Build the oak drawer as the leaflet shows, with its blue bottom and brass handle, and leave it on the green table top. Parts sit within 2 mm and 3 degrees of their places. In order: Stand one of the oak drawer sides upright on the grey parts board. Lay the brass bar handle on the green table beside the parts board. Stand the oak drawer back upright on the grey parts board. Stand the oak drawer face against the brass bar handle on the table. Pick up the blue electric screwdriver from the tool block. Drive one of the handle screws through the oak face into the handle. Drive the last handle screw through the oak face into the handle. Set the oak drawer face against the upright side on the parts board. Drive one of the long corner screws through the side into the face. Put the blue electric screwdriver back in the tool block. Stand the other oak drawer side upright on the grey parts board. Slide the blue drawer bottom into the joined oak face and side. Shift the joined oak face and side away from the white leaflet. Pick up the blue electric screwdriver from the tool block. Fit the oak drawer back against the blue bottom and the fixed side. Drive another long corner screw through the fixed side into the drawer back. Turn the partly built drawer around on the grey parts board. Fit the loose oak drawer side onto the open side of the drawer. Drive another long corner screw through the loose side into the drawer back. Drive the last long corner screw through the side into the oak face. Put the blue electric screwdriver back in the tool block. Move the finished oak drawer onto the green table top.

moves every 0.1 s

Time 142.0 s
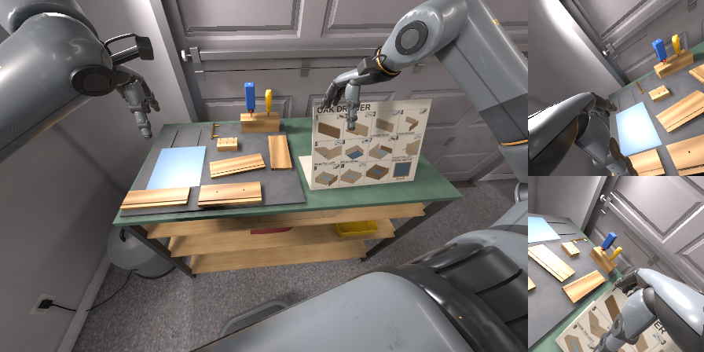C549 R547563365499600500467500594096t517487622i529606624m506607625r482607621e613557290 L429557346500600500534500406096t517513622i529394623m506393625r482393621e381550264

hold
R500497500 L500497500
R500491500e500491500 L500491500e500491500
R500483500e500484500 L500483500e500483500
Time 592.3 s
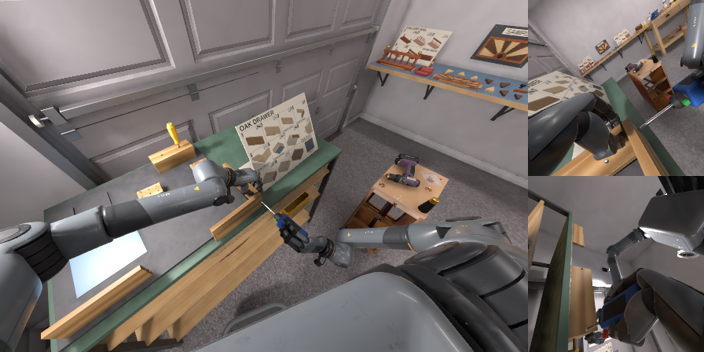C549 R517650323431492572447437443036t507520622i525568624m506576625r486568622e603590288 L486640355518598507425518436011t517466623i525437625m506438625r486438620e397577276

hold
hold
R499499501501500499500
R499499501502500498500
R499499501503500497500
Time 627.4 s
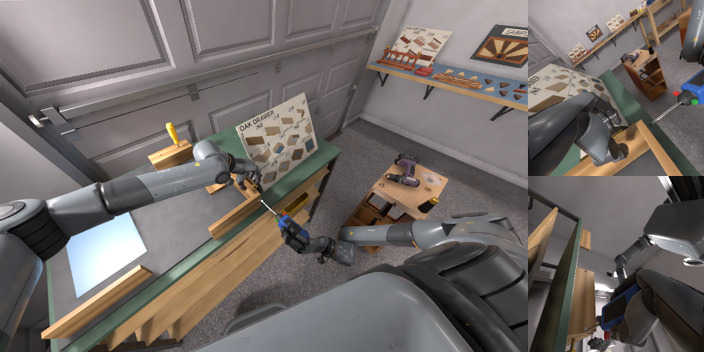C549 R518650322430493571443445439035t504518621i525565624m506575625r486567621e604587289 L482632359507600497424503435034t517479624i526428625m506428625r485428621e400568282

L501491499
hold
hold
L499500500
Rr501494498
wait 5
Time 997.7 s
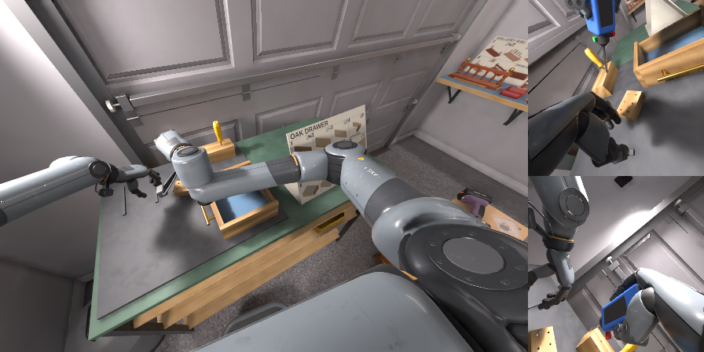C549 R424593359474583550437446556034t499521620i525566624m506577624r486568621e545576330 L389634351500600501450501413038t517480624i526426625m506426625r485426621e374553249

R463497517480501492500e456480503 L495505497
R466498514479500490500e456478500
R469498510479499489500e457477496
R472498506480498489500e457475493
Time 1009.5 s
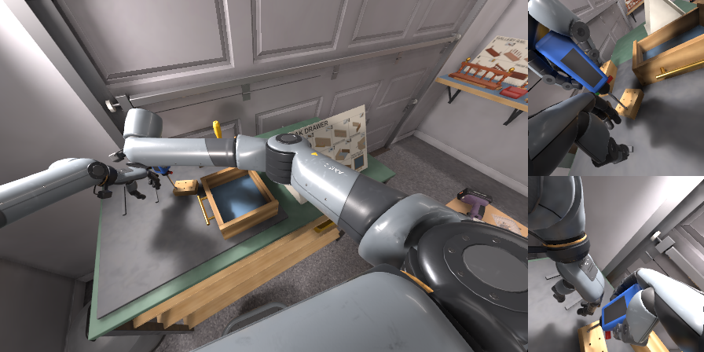C549 R402609362498600503426497567034t499521621i525566624m506577624r486568621e509566323 L388635351500600501450500413038t517480624i526426625m506426625r485426621e374554249

hold
hold
hold
hold
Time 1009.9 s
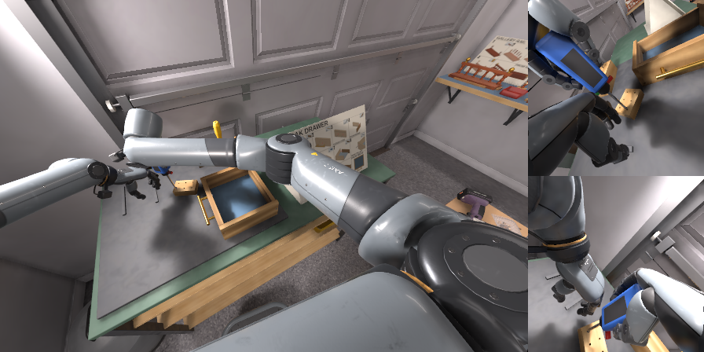C549 R402609362498600503426497567034t499521621i525566624m506577624r486568621e509566323 L388635351500600501450500413038t517480624i526426625m506426625r485426621e374554249

hold
hold
hold
hold
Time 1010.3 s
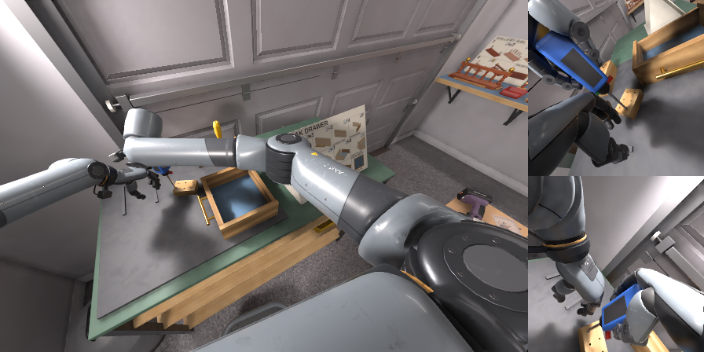C549 R402609362498600503426497567034t499521621i525566624m506577624r486568621e509566323 L388635351500600501450500413038t517480624i526426625m506426625r485426621e374554249

hold
hold
hold
hold
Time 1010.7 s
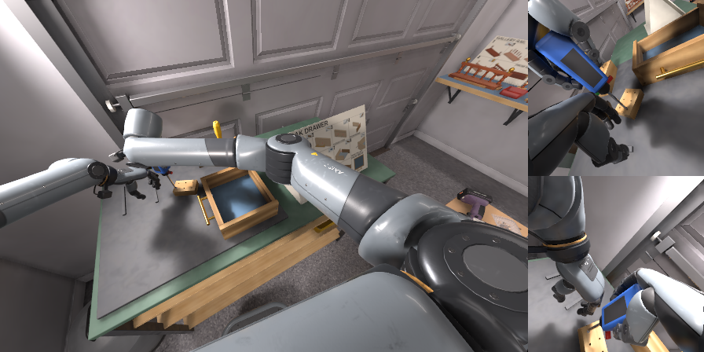C549 R402609362498600503426497567034t499521621i525566624m506577624r486568621e509566323 L388635351500600501450500413038t517480624i526426625m506426625r485426621e374554249

hold
hold
hold
hold
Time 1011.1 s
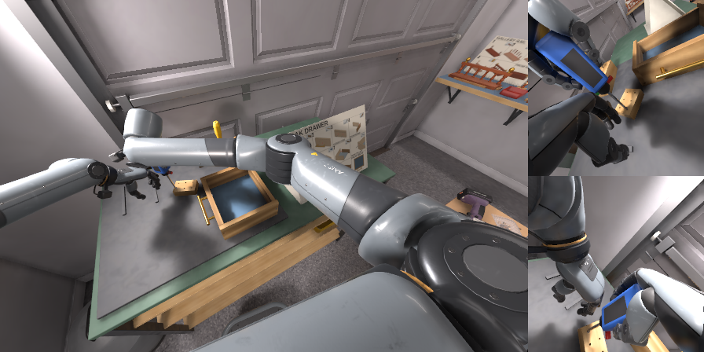C549 R402609362498600503426497567034t499521621i525566624m506577624r486568621e509566323 L388635351500600501450500413038t517480624i526426625m506426625r485426621e374554249

hold
hold
hold
hold
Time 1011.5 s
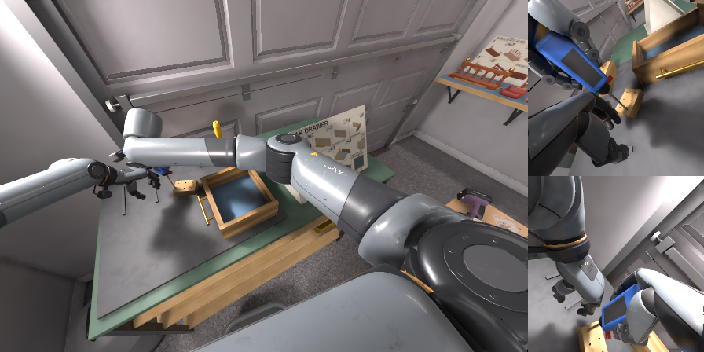C549 R402609362498600503426497567034t499521621i525566624m506577624r486568621e509566323 L388635351500600501450500413038t517480624i526426625m506426625r485426621e374554249

hold
hold
hold
hold
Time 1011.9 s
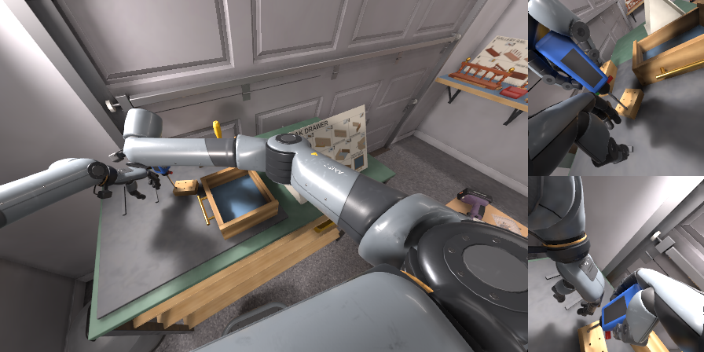C549 R402609362498600503426497567034t499521621i525566624m506577624r486568621e509566323 L388635351500600501450500413038t517480624i526426625m506426625r485426621e374554249

hold
hold
hold
hold
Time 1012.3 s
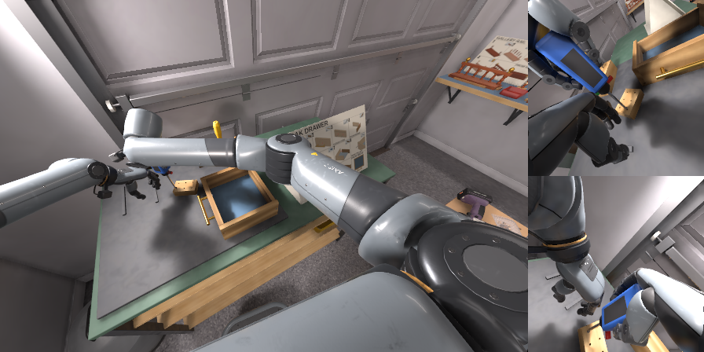C549 R402609362498600503426497567034t499521621i525566624m506577624r486568621e509566323 L388635351500600501450500413038t517480624i526426625m506426625r485426621e374554249

hold
hold
hold
hold
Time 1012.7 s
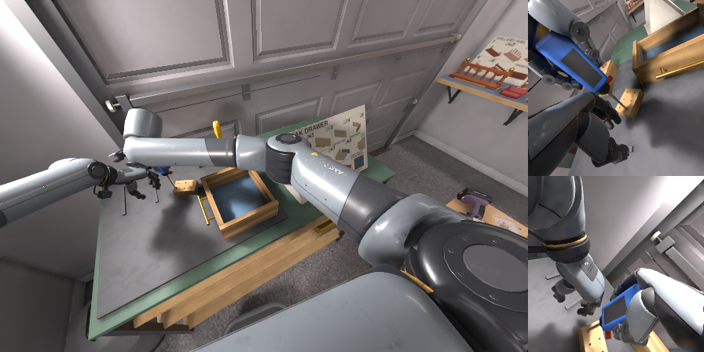C549 R402609362498600503426497567034t499521621i525566624m506577624r486568621e509566323 L388635351500600501450500413038t517480624i526426625m506426625r485426621e374554249

hold
hold
hold
hold
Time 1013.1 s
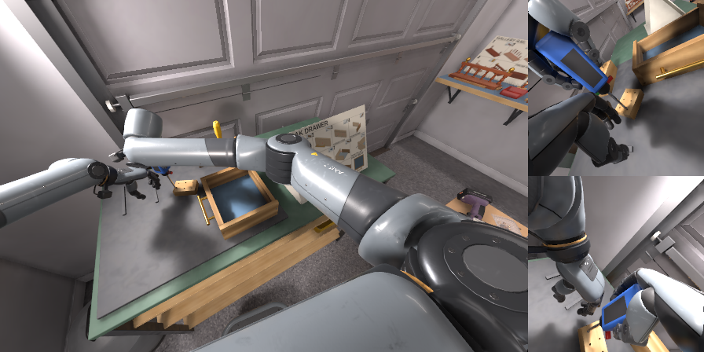C549 R402609362498600503426497567034t499521621i525566624m506577624r486568621e509566323 L388635351500600501450500413038t517480624i526426625m506426625r485426621e374554249

Rt514545483m501485496
hold
hold
Rr501492497
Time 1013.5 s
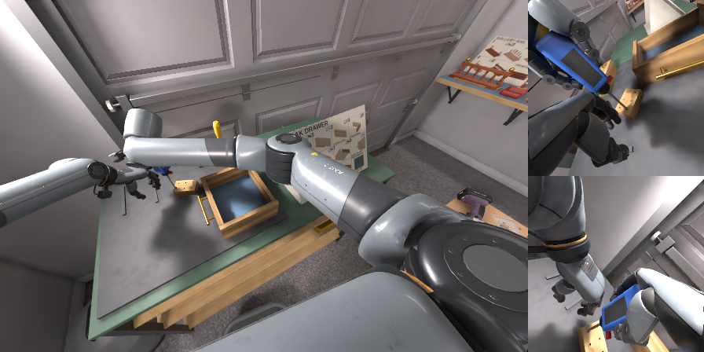C549 R402609362498600503426497567033t498521620i525565623m506577624r486568621e509566323 L388635351500600501450500413038t517480624i526426625m506426625r485426621e374554249

hold
hold
hold
hold
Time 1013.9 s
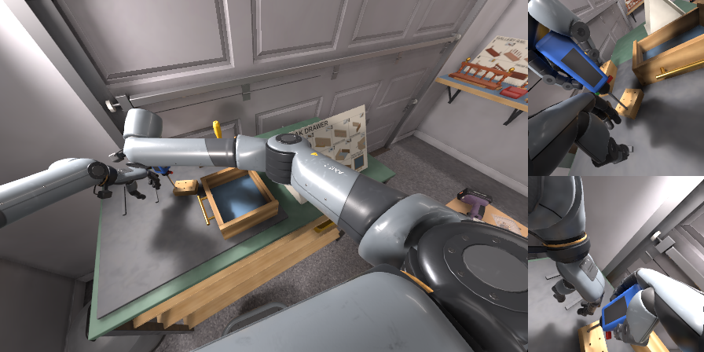C549 R402609362498600503426497567033t498521620i525565623m506577624r486568620e509566323 L388635351500600501450500413038t517480624i526426625m506426625r485426621e374554249

hold
hold
hold
hold
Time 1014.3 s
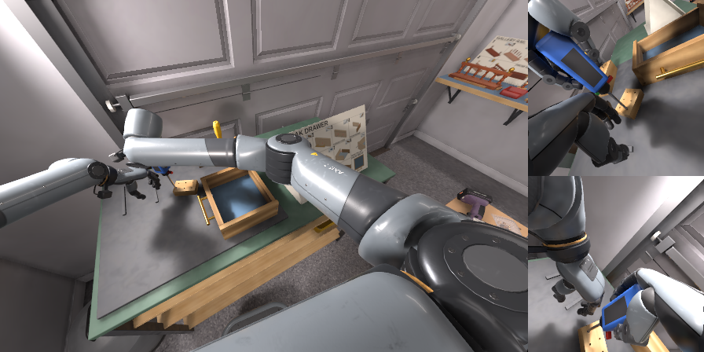C549 R402609362498600503426497567033t498521620i525565623m506577624r486568620e509566323 L388635351500600501450500413038t517480624i526426625m506426625r485426621e374554249

Rt516545484
hold
hold
hold
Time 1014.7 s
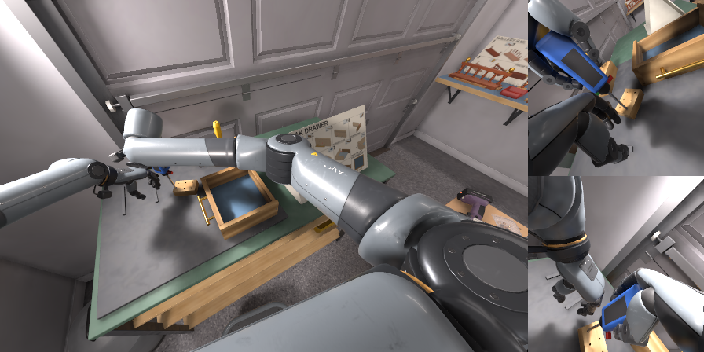C549 R402609362498600503426497567034t499521620i525565623m506577624r486568620e509566323 L388635351500600501450500413038t517480624i526426625m506426625r485426621e374554249

hold
hold
hold
hold
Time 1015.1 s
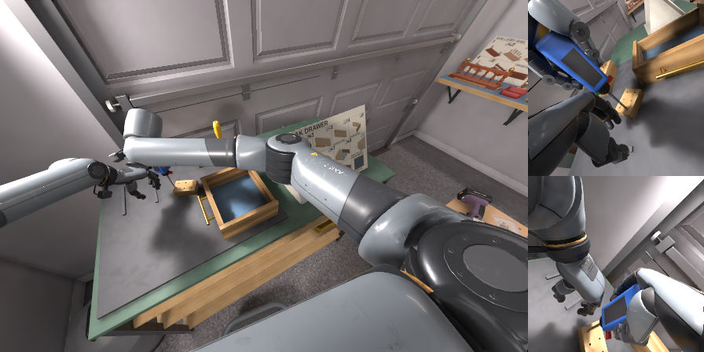C549 R402609362498600503426497567034t499521620i525565623m506577624r486568620e509566323 L388635351500600501450500413038t517480624i526426625m506426625r485426621e374554249

hold
hold
hold
Rt517545483
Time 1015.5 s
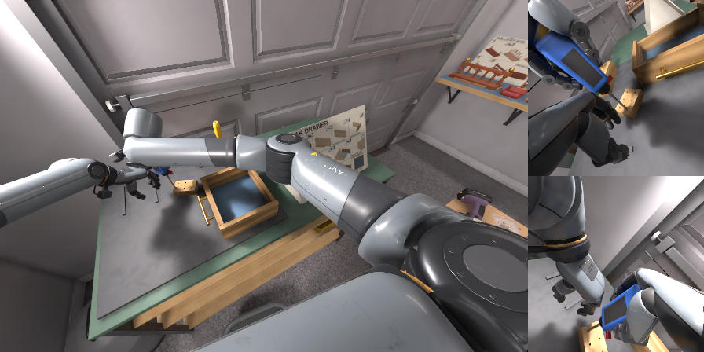C549 R402609362498600503426497567034t499521620i525565623m506577624r486568620e509566323 L388635351500600501450500413038t517480624i526426625m506426625r485426621e374554249

hold
hold
hold
hold
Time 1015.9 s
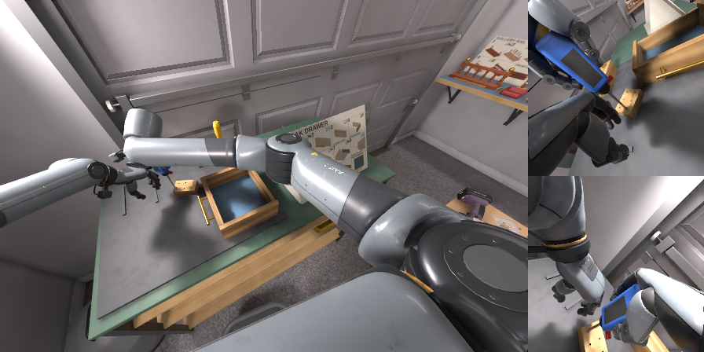C549 R402609362498600503426497567034t499521621i525566623m506577624r486568620e509566323 L388635351500600501450500413038t517480624i526426625m506426625r485426621e374554249

hold
hold
R500500501
R501499501
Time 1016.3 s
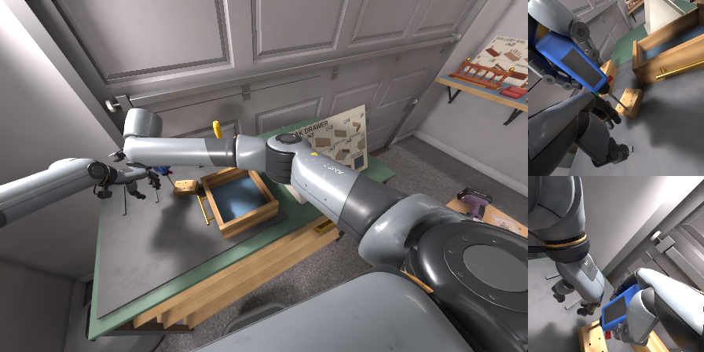C549 R402609362498600503426497567034t500521621i525566623m506577624r486568620e509566323 L388635351500600501450500413038t517480624i526426625m506426625r485426621e374554249

R501499502
R501499502
R501500502
R501500502
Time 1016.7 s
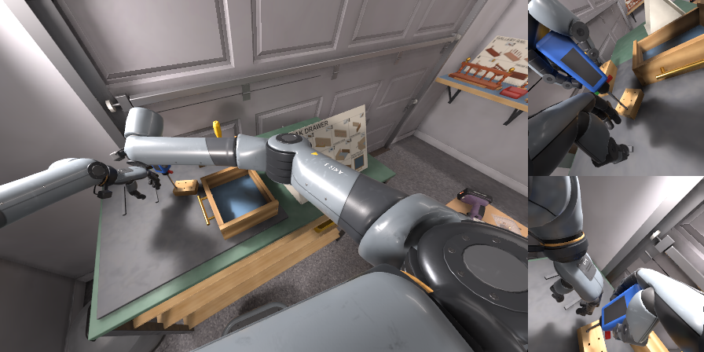C549 R402609362498600502426497567034t500521621i525566623m506577624r486568620e509566323 L388635351500600501450500413038t517480624i526426625m506426625r485426621e374554249

R501501502
R501501501
R501501500
R500501499
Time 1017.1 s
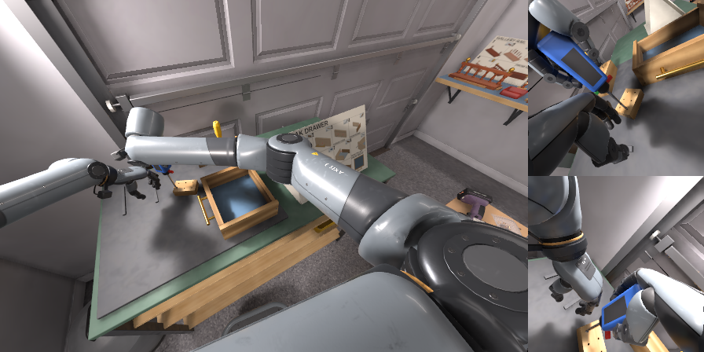C549 R402609363498600503426497567034t500521621i525566623m506577624r486568620e510566323 L388635351500600501450500413038t517480624i526426625m506426625r485426621e374553249

hold
R499501500
hold
hold
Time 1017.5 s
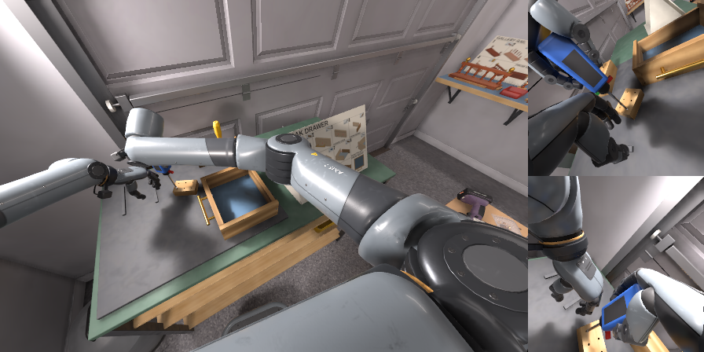C549 R402609363499600503426497567034t500521621i525566624m506577624r486568620e509566323 L388635351500600501450500413038t517480624i526426625m506426625r485426621e374553249

R500499500
R501499500
hold
hold
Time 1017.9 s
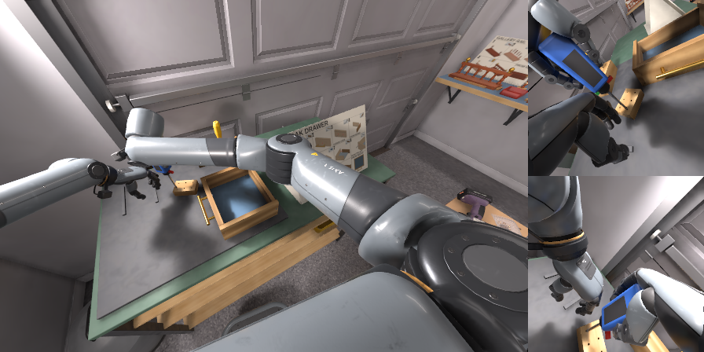C549 R402609363498600503426497567034t500521621i525566624m506577624r486568620e509566323 L388635351500600501450500413038t517480624i526426625m506426625r485426621e374553249

hold
R500500499
R500501499
hold
R501502500
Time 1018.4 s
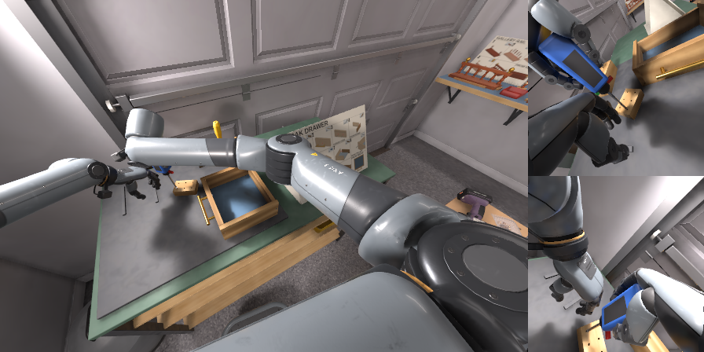C549 R402609363498600503426497567034t500521621i525566624m506577624r486568620e509566323 L388635351500600501450500413038t517480624i526426625m506426625r485426621e374553249

hold
R500501500
R500498500
R500495500e501495502
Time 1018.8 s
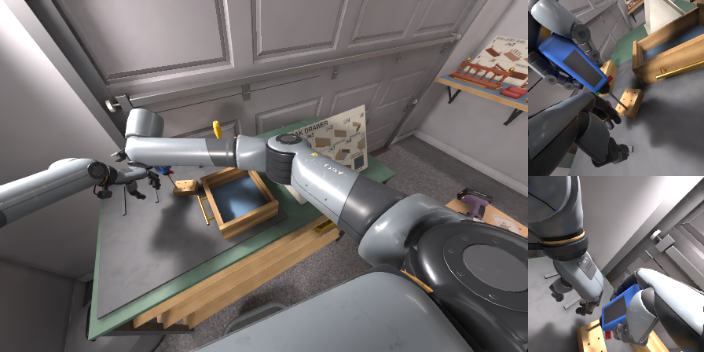C549 R402609363499600503426497567034t500521621i525566624m506577624r486568620e509566323 L388635351500600501450500413038t517480624i526426625m506426625r485426621e374554249

R500489500e500491503
R500483500
R501477499
R501472498
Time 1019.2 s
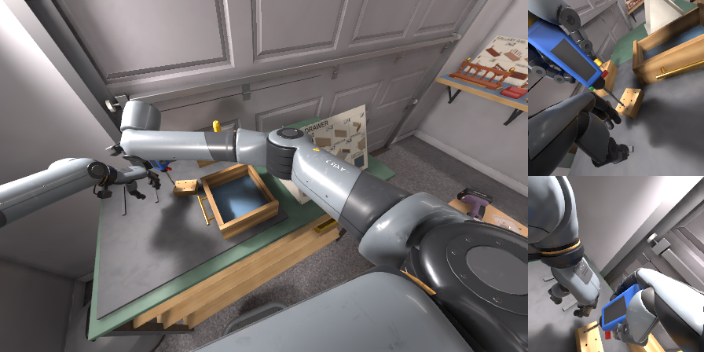C549 R402603362498600502426497567034t500521621i525566624m506577624r486568620e510562324 L388635351500600501450500413038t517480624i526426625m506426625r485426621e374553249

R502469497
R503472496t515545483r501493498
R502482497
R501492499
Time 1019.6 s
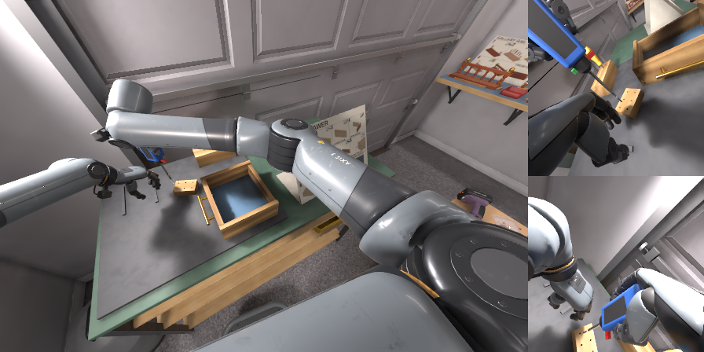C549 R403593361498600503426497567034t499521621i525566624m506577624r486568620e510558325 L388635351500600501450500413038t517480624i526426625m506426625r485426621e374553249

hold
hold
hold
hold
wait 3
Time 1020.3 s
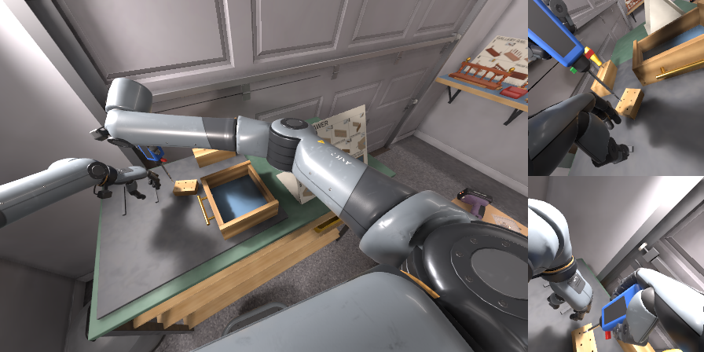C549 R403593361498600503426497567034t499521621i525566624m506577624r486568620e510558325 L388635351500600501450500413038t517480624i526426625m506426625r485426621e374553249

R504497499503498501500 Lm500501499r500501500
R510495498506496502500 Lt500499500i500501500
R518494496511495503500 Lm500501500
R525493494515493505500
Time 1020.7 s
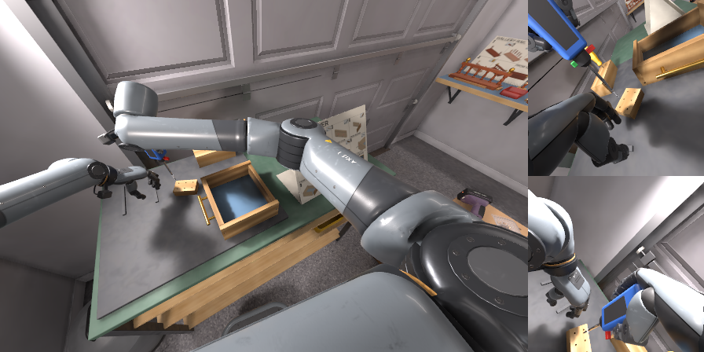C549 R407591361495599512423489563034t499521621i525566623m506577624r486568620e518560328 L388635351500600501450500413036t517480624i526427625m506427624r485427621e374553249

R530495490519491506500
R532497486521491506500e549511510
R532499482522491507500
R530501481522491507500
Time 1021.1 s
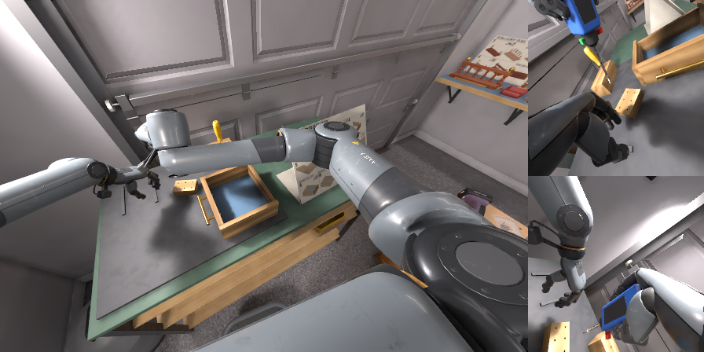C549 R419589357482590540419464546034t499521621i525566623m506577624r486568620e538565332 L388634351500600500450500413036t517480624i526427625m506427625r485427621e374553249

R528505479521492506500
R525507479520494506500
R524508478520494506500
R523509478519495506500
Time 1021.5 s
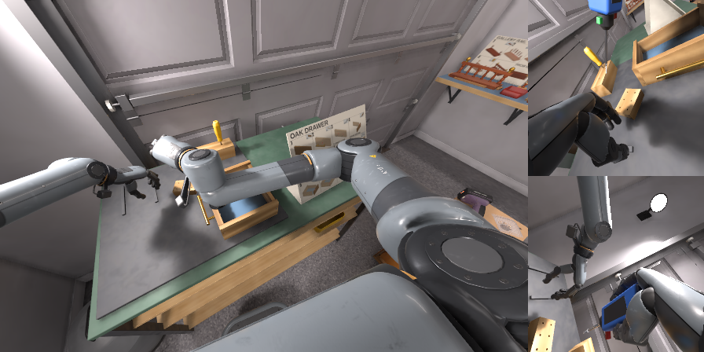C549 R430591349469571563420445523034t499521621i525566623m506577624r486568620e554575329 L388634351500600501450500413036t517480624i526427625m506427625r485427621e374553249

R522510477519495506500
R522510477519495506500e525516487
R522512477518496505500e524513487
R521513476518496505500e521513486 L501500500
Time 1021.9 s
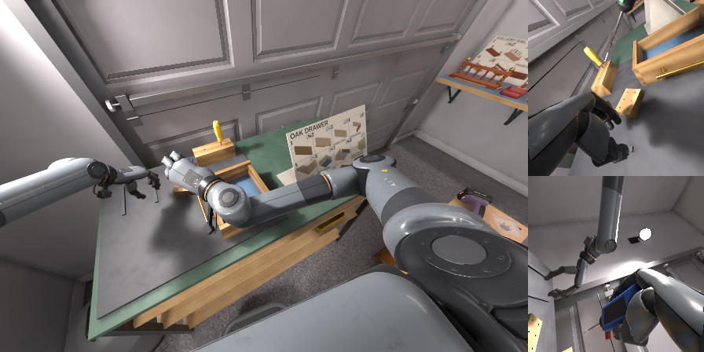C549 R438594341460551576424435504034t499521621i525566623m506577624r486568620e565583324 L388634351500600501450500413036t517480624i526427625m506427625r485427621e374553249

R521515474519496506500e519512487 L503499501500499500500
R521516473519496506500 L506497503501497500500
R522517471519497506500 L512494507502496501500
R523519469519497506500 L518492510502494501500
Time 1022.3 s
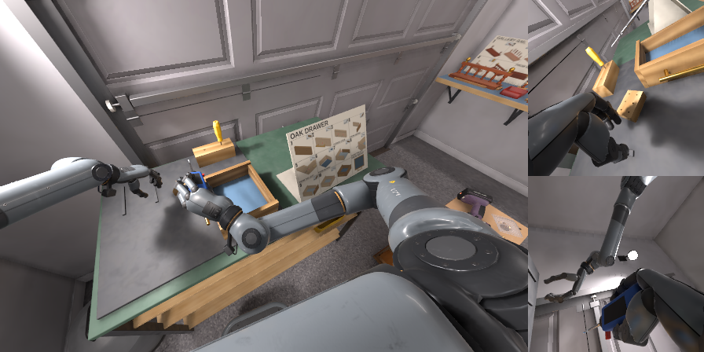C549 R447600330452525584430431481034t500521621i525566623m506577624r486568620e573588318 L390634352500600501453501412036t517480624i526427625m506427625r485427621e374552249

R525521466520496506500 L523490512502492500500
R526523464520496506500e506507492 L525489513503491500500
R528526461520497505500e502510491 L525488514502489499500
R528527458520498505500e500514490 L525488513501488499500
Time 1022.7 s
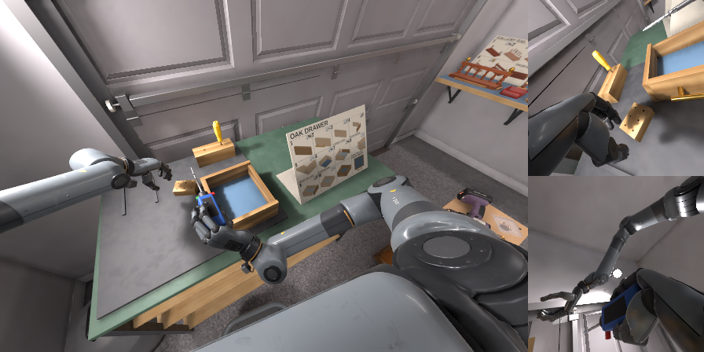C549 R458608315447496585438434458034t500521621i525566623m506577624r486568620e576591314 L399630358499600504464504407036t517480624i526427625m506427625r485427621e375551253

R529529456519499505500 L526490512500486498500
R529529454517499504500 L528491512500484498500
R530530452513500502500 L530494512499482498500
R531531451509500501500 L533496511499480498500
